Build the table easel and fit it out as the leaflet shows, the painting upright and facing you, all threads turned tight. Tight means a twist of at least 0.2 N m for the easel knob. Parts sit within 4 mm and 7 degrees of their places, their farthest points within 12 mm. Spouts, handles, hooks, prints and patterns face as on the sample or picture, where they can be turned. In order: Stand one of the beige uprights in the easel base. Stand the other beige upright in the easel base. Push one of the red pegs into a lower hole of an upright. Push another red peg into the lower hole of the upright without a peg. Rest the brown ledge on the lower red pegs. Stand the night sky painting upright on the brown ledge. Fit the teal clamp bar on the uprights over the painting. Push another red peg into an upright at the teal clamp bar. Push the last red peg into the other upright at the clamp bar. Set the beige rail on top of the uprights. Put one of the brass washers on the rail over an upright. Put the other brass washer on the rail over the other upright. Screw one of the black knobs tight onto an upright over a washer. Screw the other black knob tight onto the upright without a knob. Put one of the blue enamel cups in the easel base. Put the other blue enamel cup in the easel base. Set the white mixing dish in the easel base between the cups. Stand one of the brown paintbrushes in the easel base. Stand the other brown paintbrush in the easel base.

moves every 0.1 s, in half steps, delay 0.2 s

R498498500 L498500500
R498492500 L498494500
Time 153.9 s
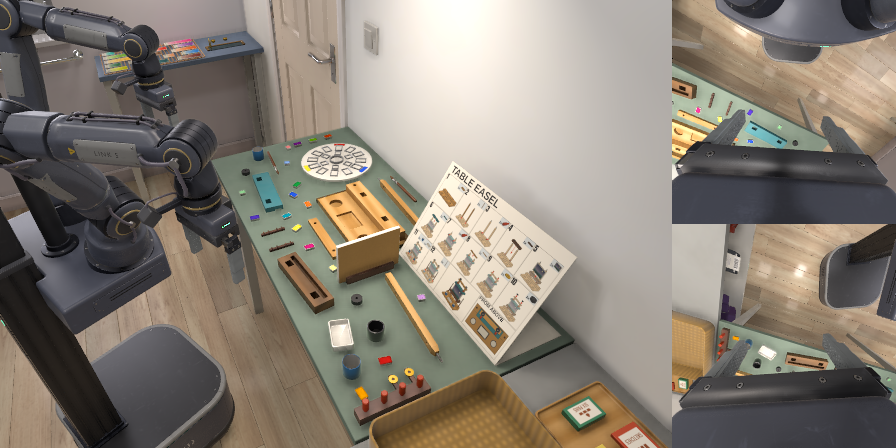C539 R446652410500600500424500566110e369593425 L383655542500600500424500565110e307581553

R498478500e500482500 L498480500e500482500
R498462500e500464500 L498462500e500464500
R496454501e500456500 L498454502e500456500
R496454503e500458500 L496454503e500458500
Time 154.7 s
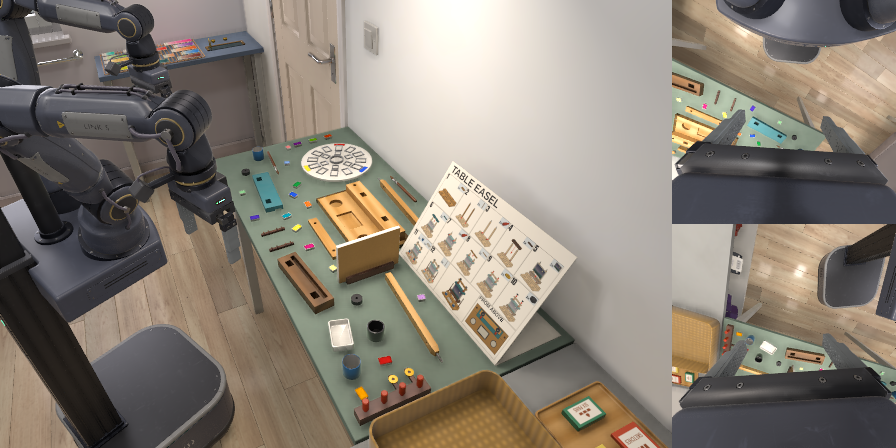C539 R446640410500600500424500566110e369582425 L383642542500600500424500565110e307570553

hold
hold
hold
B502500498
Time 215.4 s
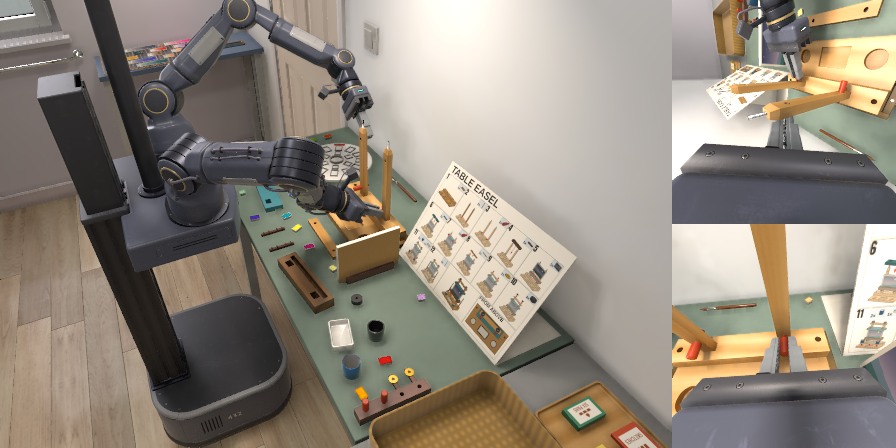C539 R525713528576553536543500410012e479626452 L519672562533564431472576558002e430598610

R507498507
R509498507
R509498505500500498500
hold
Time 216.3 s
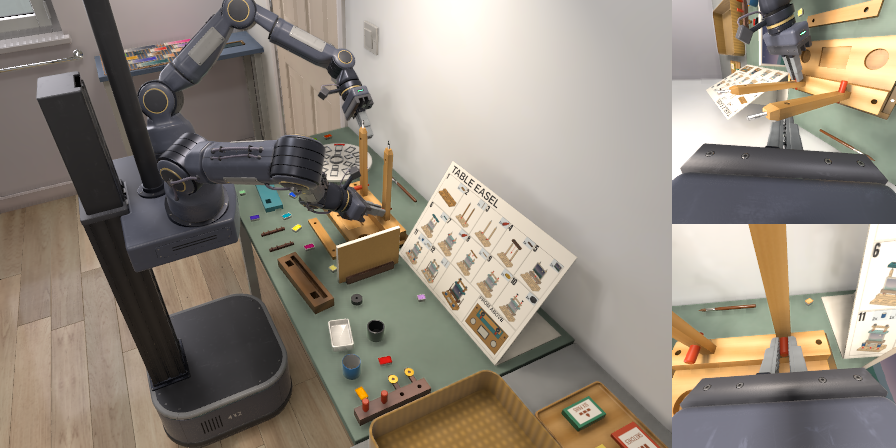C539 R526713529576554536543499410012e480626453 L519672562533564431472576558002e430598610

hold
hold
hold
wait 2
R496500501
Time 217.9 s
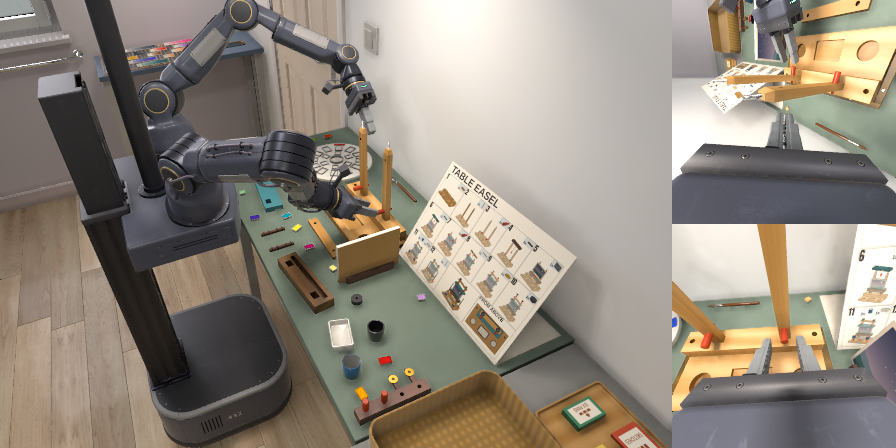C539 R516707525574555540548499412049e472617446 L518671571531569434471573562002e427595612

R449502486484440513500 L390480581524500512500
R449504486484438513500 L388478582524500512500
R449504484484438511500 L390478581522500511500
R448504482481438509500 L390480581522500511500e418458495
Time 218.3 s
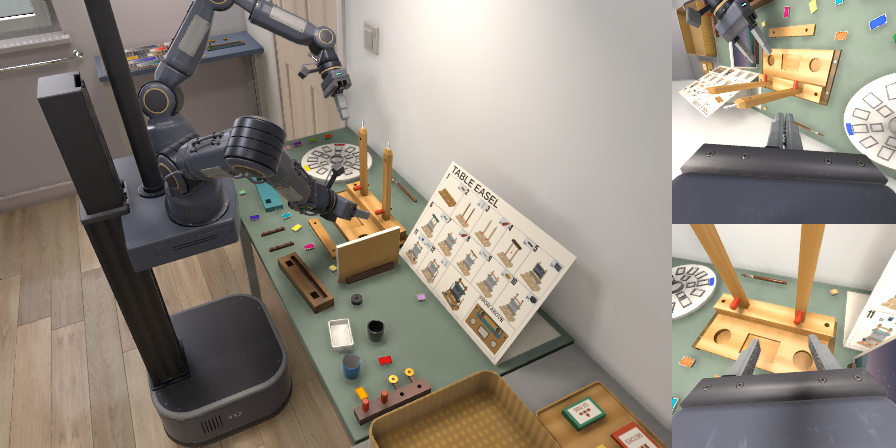C539 R506707522548565559579496439070e458610438 L496667587526581447465559573002e409582614

R448502480481440507500 L390480581522502512500
R448502480481440505500e484524478 L390478581522502512500
R448502480481438505500 L390478583524500512500
R448504478480438501500 L388478584524500512500
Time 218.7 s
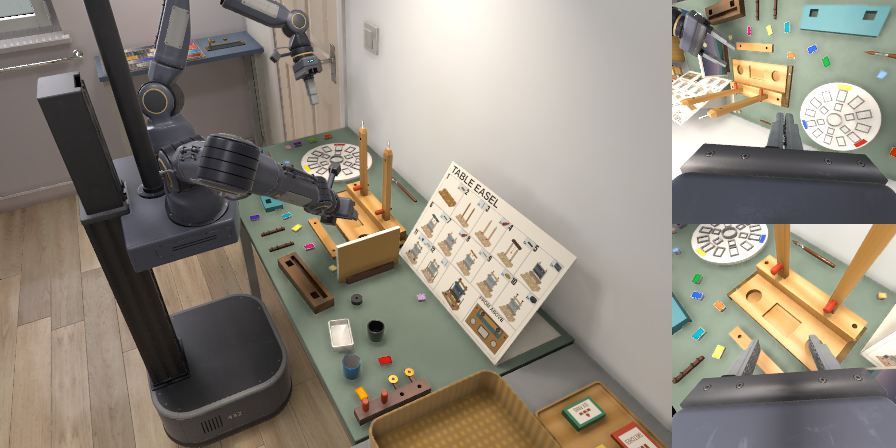C539 R497708518520575564597496475070e452614431 L476663602520589459462546580002e396575613

R450502478480440499500 L388478582522500512500
R452502478479440497500e514492512 L390478581522500512500
R453500475481440495500e514492512 L390478583524502512500
R455502475482440491500e512488514 L390476581524502510500
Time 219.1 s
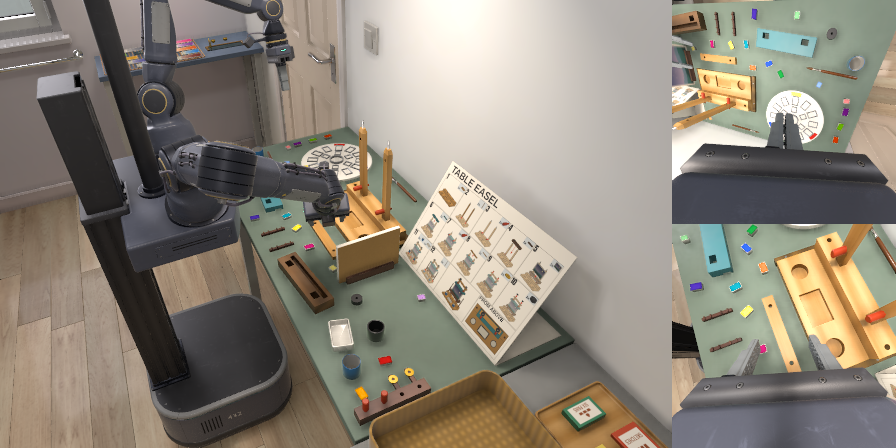C539 R487709513492584554598496521070e452615431 L453659619513596474458529586002e377571613

R455502473482440489500e511484516 L392476581522500511500
R457500475484440488500 L405480573520500511500
R461500474486440486500 L421484560518500509500
R467502471487440484500 L444488542513500506500
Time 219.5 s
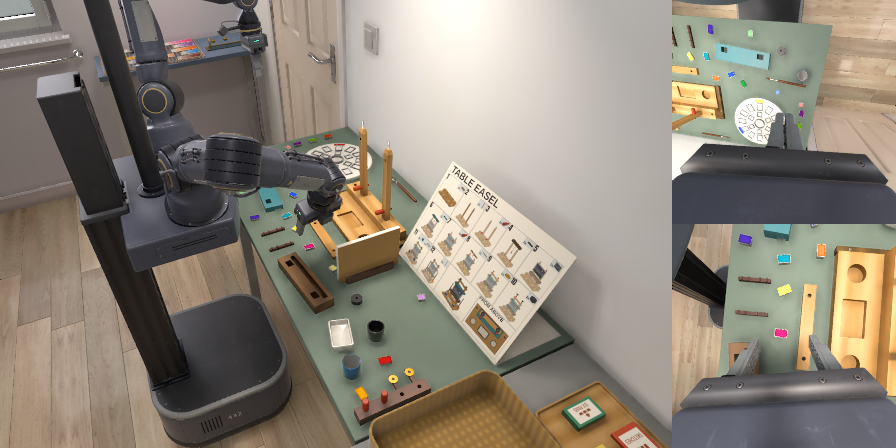C539 R477709508477591535579496562070e455613433 L430654636505599490457511590002e358570613

R472502468489438484500e495486509 L466492526507500505500
R482502466491438483500e492490503 L482494513
R490502465493440481500e488488500 L491496506502500502500
R500502464495440481500e485488496
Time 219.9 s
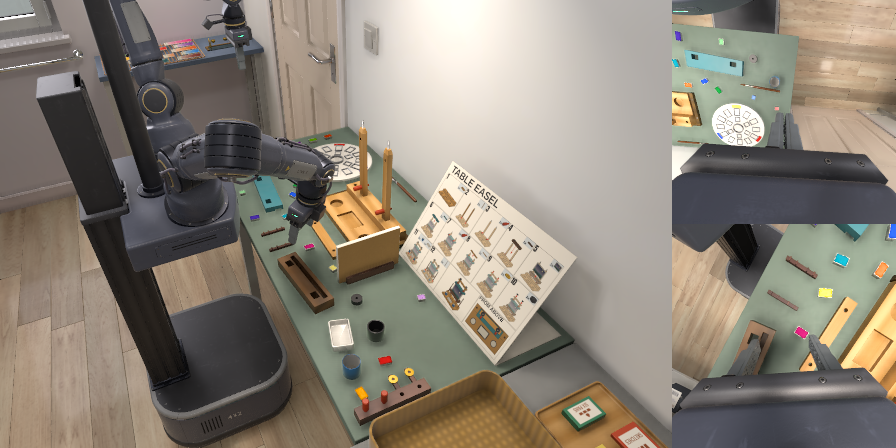C539 R471710502476596515543496590070e455608436 L417651646501600499457501590002e350572612

R506504463499440480500e476490492
R514504461501440480500e469492487
R516504461503440479500e463492484
R518504461505438479500e458496481
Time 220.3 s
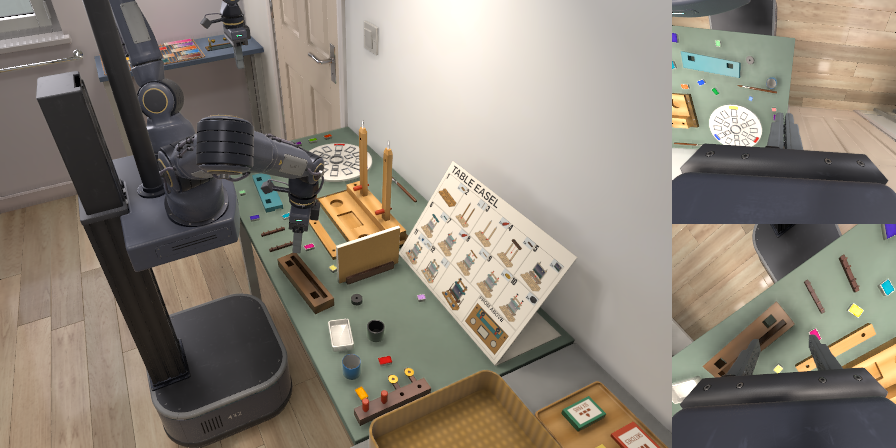C539 R471710494487599503499496600070e451606435 L416651646500600500457500590002e349572612

R520504460507438481500e451500476
R520504462509440482500e447504472
R518504464510440484500e446512470
R516502465512440484500e440522467
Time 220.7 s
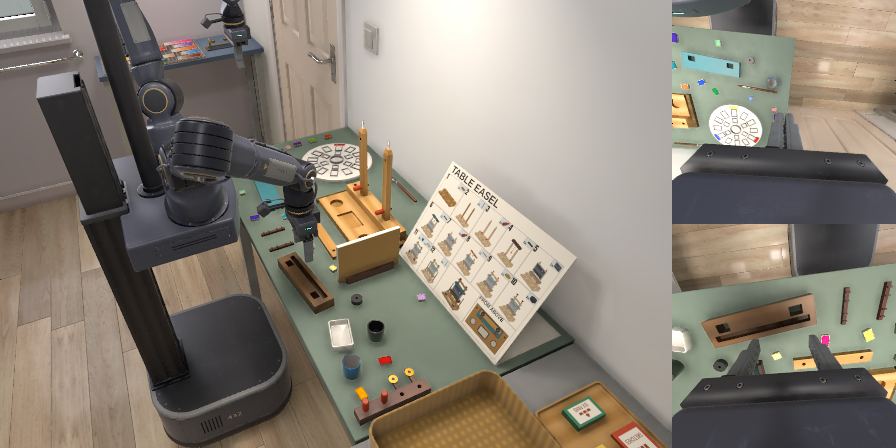C539 R475712486500600504455496589070e442605431 L416651646500600500457500590002e349572612

R516502465513438484500e437534462
R514502465516438487500
R514504465518438489500
R513504467519438491500
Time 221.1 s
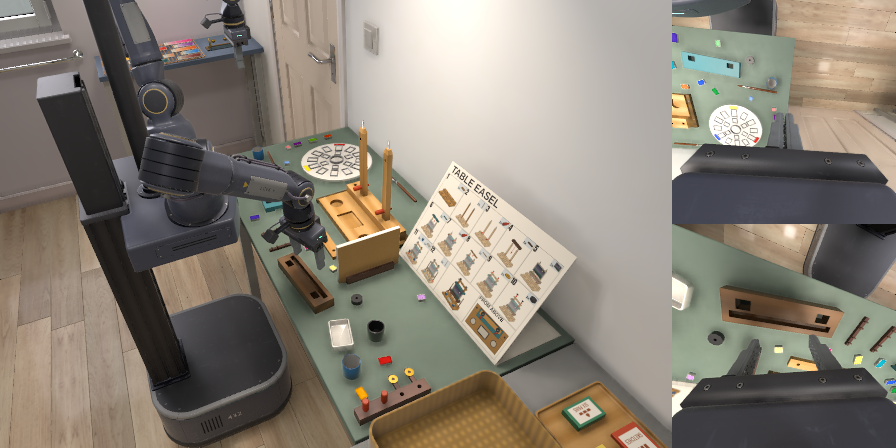C539 R479712478507599515421497561070e430610424 L416651646500600500457500590002e349572612

R511502466517438493500e466576467
R511502466519438495500
R511504466520438499500
R509502466520438501500
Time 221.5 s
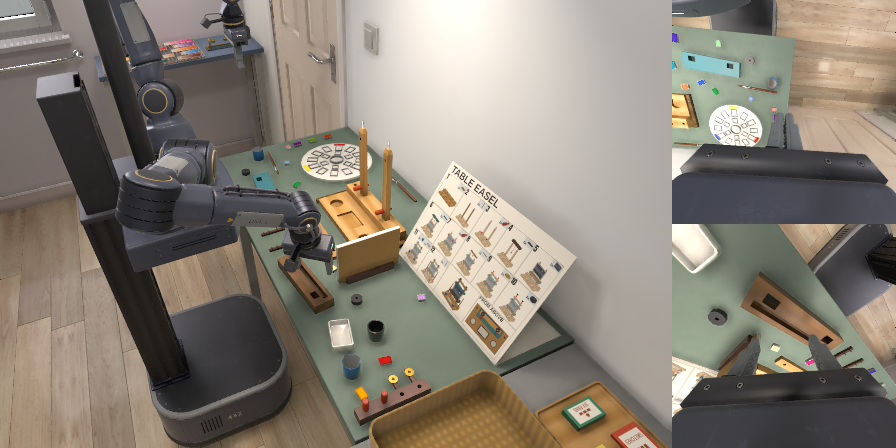C539 R482713471503595531402497520070e420624416 L416651646500600500457500590002e349572612

R507502466518438501500
R507502468518442501500e534552496
R505502471516450501500e536546500
R503500479510466500500
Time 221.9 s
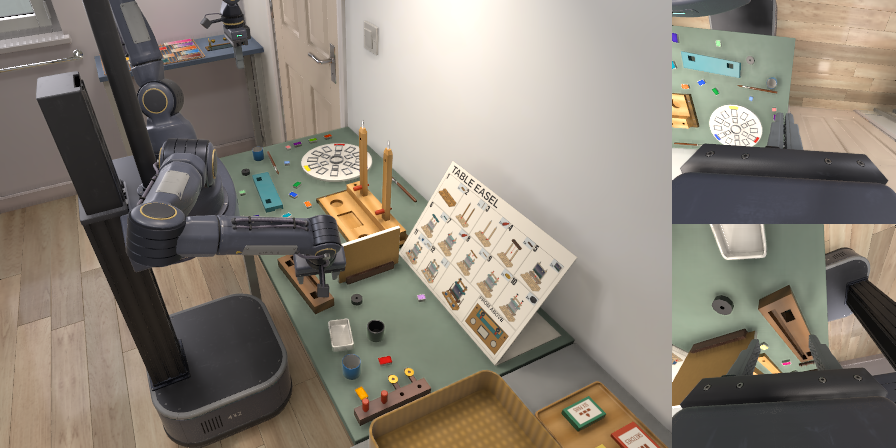C539 R484714463486589543403497475070e422637413 L416651646500600500457500590002e349572612

R502500488506480501500
R499498494502488500500 L496500503
R499498496500494500500
R498498500500498500500
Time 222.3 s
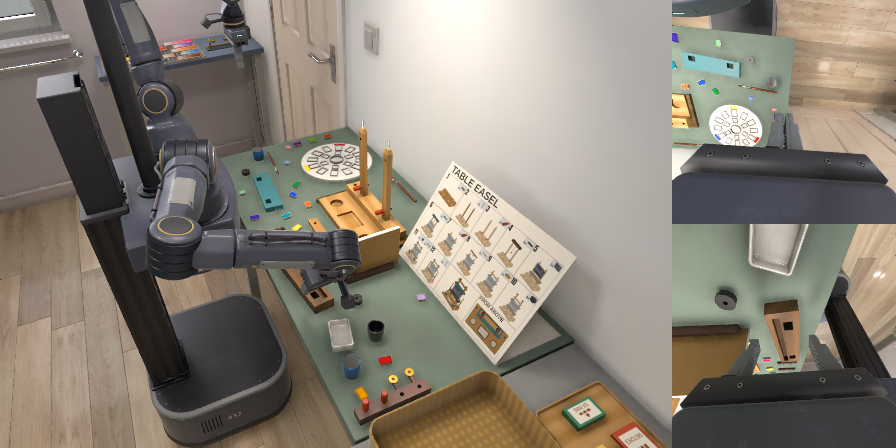C539 R485714458473585545414500449070e428644413 L416651646500600500457500590002e349572612

hold
hold
R500498500
hold
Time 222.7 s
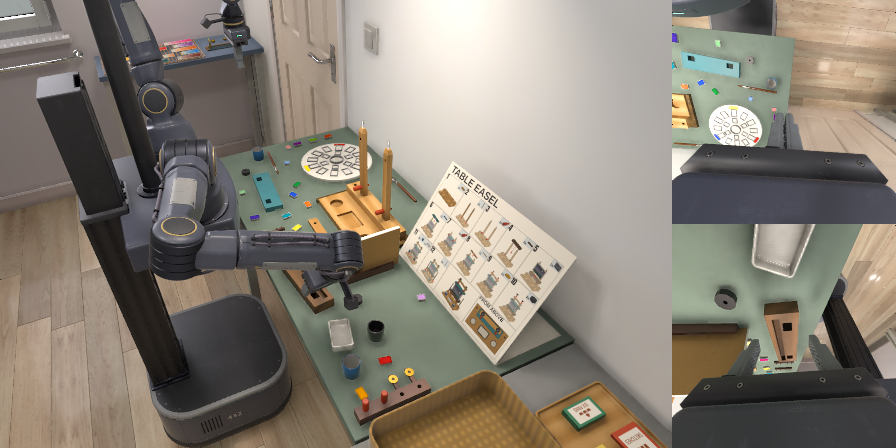C539 R485714458472585545415500447070e429644413 L416651646500600500457500590002e349572612

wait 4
L500500500
hold
hold
hold
R499510504
R497524507
R495538507500498500500
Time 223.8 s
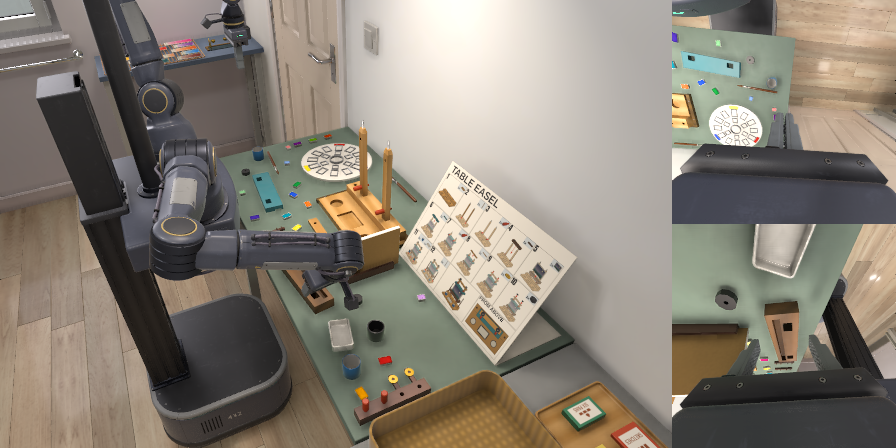C539 R485714458472585545415500447070e429644413 L416651646500600500457500590002e349572612

R493548509
R493548509
R493540507e500528500
R495530507e500524500
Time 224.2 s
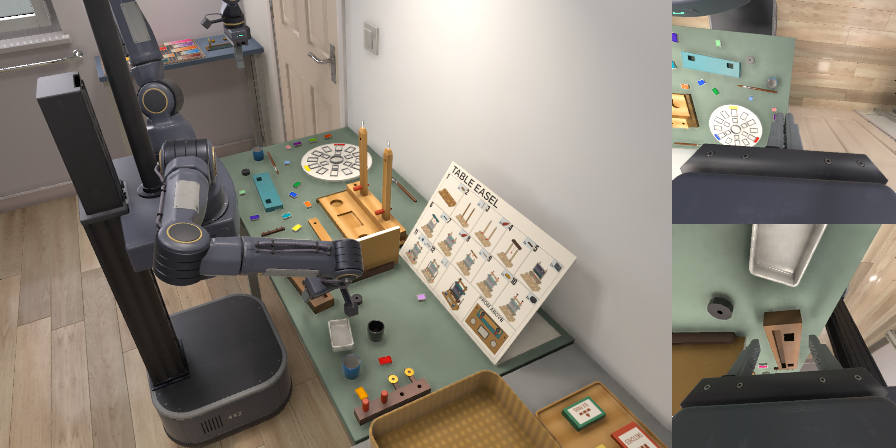C539 R485723460471585545416500446070e430649413 L416651646500600500457500590002e349572612

R497520505e500514500
R498508502e500506500 Le502494500
hold
hold
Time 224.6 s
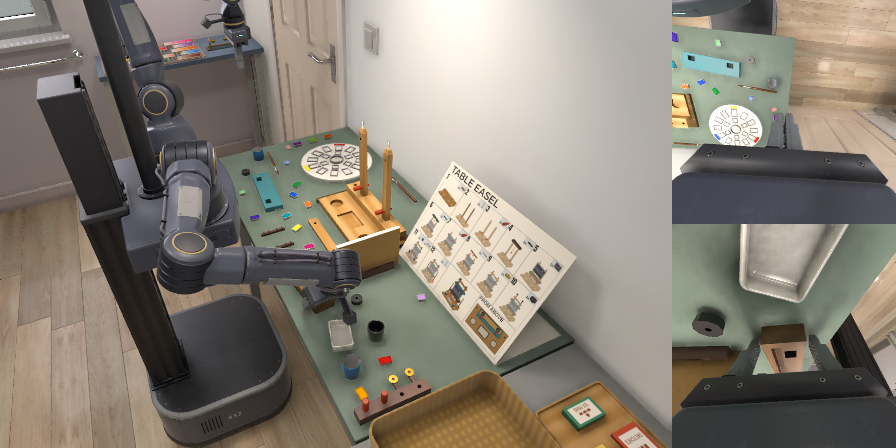C539 R484729461471585545416500446070e430653413 L417651646500600500457500590002e349572612

R498500500500500500469
hold
hold
hold
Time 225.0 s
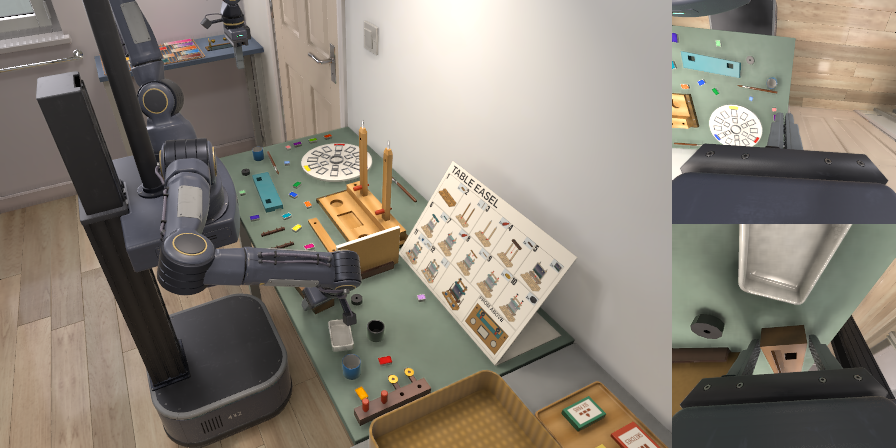C539 R484729461471585545416500446070e430653413 L416651646500600500457500590002e349572612

hold
hold
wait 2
R498482500
R498464502498502500500
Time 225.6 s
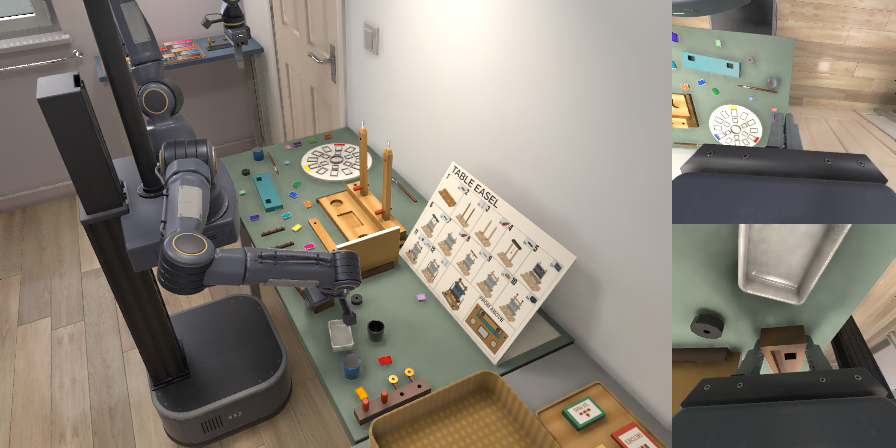C539 R484729461471585545416500446054e430653413 L416651646500600500457500590002e349572612

R494446511493508507500
R488436524486516514500
R484428537476524524500e526434512
R479428546466532530500
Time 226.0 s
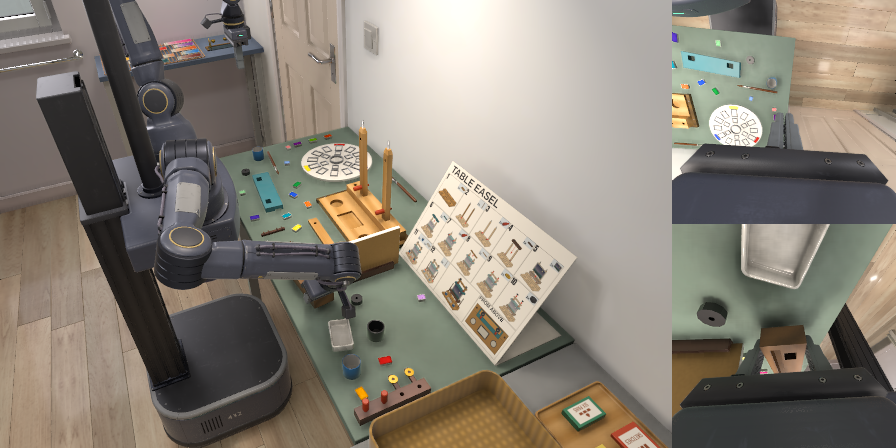C539 R484723461471585543414497449054e430648413 L416651646500600500457500590002e349572612

R476430551463536531500
R476428551462536529500
R478426550460538525500
R478426552457540521500e537414549
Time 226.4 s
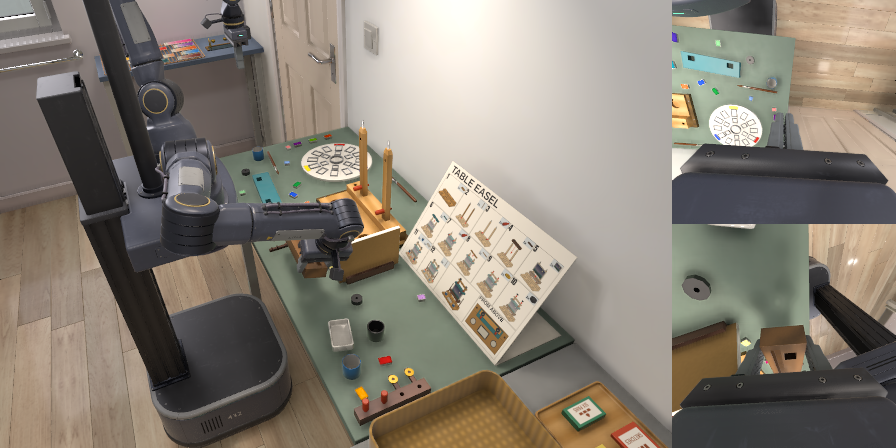C539 R479707472462588528408468476054e439626419 L417651646500600500457500590002e349572612

R478428550456542515500e529418554
R478426550455542512500e524416559
R478426550454540506500e517416566
R480428550454540502500e510420569
